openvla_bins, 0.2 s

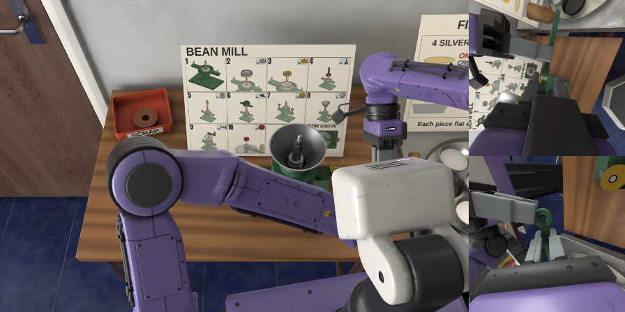R 310 43 889, 7 98 19, -2 -19 98, 15. L 258 62 872, 36 -18 92, 9 98 16, 32. Base. Camera 979, -3 -54 -84

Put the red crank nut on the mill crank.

118 117 123 144 125 129 1 98 144 140 85 121 92 119 128 128 128
